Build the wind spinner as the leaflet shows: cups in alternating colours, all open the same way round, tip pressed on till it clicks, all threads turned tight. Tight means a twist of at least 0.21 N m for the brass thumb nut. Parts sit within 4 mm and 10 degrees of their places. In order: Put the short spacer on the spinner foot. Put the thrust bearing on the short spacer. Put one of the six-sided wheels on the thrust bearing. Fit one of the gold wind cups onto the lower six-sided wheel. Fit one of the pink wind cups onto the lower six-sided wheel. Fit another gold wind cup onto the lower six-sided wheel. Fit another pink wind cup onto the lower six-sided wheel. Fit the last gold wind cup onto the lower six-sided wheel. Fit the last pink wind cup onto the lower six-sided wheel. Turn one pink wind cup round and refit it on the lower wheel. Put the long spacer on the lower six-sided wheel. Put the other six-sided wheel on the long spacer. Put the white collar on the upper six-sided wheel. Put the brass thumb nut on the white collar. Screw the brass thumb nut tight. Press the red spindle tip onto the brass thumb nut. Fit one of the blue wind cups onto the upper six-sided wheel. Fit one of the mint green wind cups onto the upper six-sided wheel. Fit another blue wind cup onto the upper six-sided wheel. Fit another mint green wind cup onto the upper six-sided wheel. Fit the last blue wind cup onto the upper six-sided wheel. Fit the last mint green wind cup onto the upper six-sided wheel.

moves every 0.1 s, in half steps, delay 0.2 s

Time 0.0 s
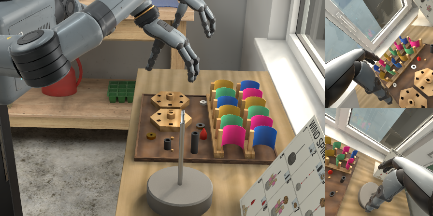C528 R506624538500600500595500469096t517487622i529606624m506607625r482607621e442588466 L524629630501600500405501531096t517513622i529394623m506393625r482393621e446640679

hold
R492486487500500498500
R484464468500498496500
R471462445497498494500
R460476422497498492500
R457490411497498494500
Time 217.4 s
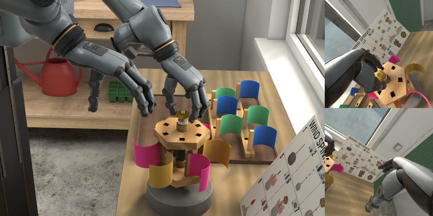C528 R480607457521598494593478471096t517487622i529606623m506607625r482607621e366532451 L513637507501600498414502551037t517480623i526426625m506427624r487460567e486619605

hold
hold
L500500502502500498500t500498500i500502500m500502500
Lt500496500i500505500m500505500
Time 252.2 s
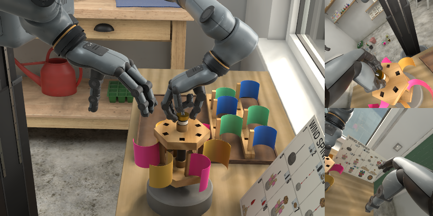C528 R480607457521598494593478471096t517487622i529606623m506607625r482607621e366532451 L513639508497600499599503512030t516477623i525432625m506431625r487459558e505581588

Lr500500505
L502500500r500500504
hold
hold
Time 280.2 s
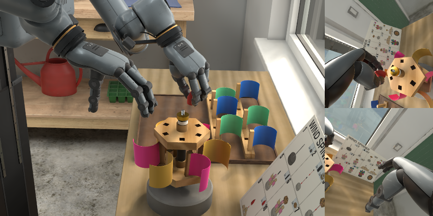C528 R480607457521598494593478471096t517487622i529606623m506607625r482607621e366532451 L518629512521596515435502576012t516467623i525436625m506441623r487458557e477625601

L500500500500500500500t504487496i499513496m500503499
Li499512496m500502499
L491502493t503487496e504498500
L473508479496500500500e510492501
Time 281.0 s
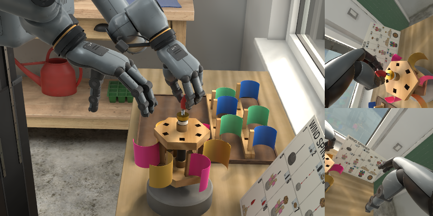C528 R480607457521598494593478471096t517487622i529606623m506607625r482607621e366532451 L514630509521597514435504576013t517468623i525436625m506441623r486457557e479624601

L500510500
Lt502487496
hold
hold
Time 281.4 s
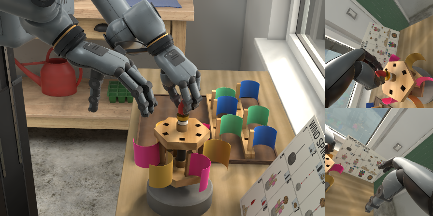C528 R480607457521598494593478471096t517487622i529606623m506607625r482607621e366532451 L513633508521597513435504575013t517468623i525436625m506441623r486457557e478624602

L500506500
L500514500
L500514500
L500518500t503484495i499513496m500503499
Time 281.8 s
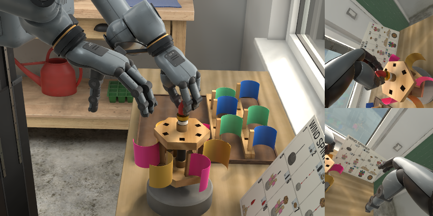C528 R480607457521598494593478471096t517487622i529606623m506607625r482607621e366532451 L513633508521597513435504576013t517468623i525436625m506441623r486457557e478624602

L500520500t504481494i499514495m500505498
L500522500t504479493i499515495m500506498
hold
Lt504478492i499513496
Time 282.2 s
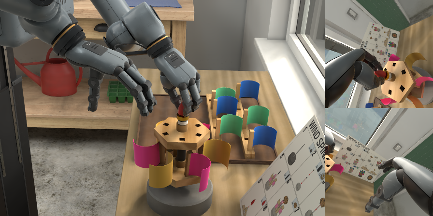C528 R480607457521598494593478471096t517487622i529606623m506607625r482607621e366532451 L513634508522597512435505575012t516468623i525437624m506442622r486457557e478625602

Lm500506497
hold
hold
L500516500
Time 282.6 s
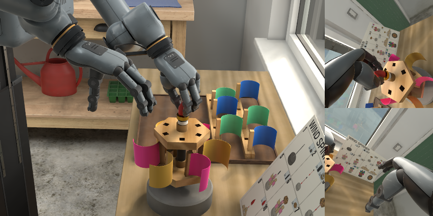C528 R480607457521598494593478471096t517487622i529606623m506607625r482607621e366532451 L513634508522597512434506575012t515467622i525437624m506442622r486457557e478625603

L500510500
L500506500
L500502500
L500498500
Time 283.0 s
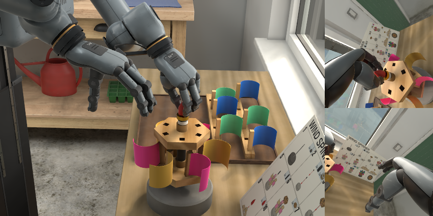C528 R480607457521598494593478471096t517487622i529606623m506607625r482607621e366532451 L513634508522597512434505575012t515467622i525436624m506442622r486457557e478625602

L500494500
hold
hold
L500498500t503483494i499510497m500505498
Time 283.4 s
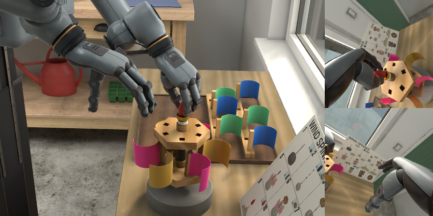C528 R480607457521598494593478471096t517487622i529606623m506607625r482607621e366532451 L513634508521597513435504576012t515467623i525436625m506441622r486457557e478625602

L500500500t501494498i500504499m500502499
Lt500501500i500499500m500499500
Lt500501500i500499500m500499500
L500494500t500501500i500498500m500498500
L498486500t500502500i500498500m500497500
L498476500t500506500i500495500m500494500r500501502
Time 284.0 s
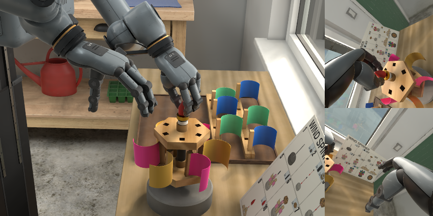C528 R480607457521598494593478471096t517487622i529606623m506607625r482607621e366532451 L513634508521597513435504576016t515469623i525435625m506440623r486457557e478625602

L500470500t501509500i501493500m500490501r500501505
L500466500m500491502r500502506e525480493
L500468500t501504501r500502506e536472498
L502480502m500497501r500501505e522482499
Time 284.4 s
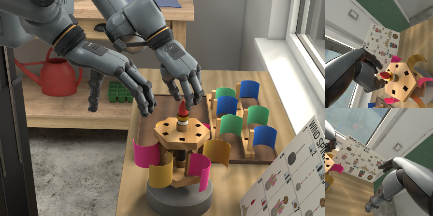C528 R480607457521598494593478471096t517487622i529606623m506607625r482607621e366532451 L513628508521597513435504576030t515477623i526428625m506432623r487458560e479624600

hold
Lt501500500r500500502
L498500500i500501500
hold
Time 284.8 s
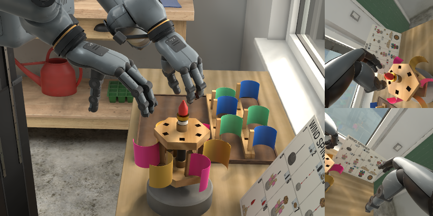C528 R480607457521598494593478471096t517487622i529606623m506607625r482607621e366532451 L513624508521597513435504576036t516479624i526426625m506427625r487460566e483620600

hold
Lt500501500i500498500
L500500500t500508501i501490502m500509495
Lt500520501i502480501m500524478
Lt500528499i503474499m500525463
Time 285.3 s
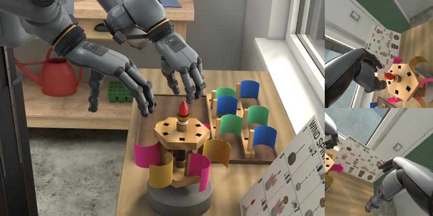C528 R480607457521598494593478471096t517487622i529606623m506607625r482607621e366532451 L513624508521597513435504576037t517480624i526426625m506428625r487460566e483620600

Lt500525497i502479497m500517461
Lm500506477
Lm500501489
Li500498500m500500495
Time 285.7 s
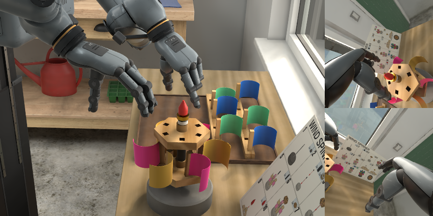C528 R480607457521598494593478471096t517487622i529606623m506607625r482607621e366532451 L513624508521597513435504576066t517509623i529397624m506456582r487460566e483620600

hold
hold
hold
hold
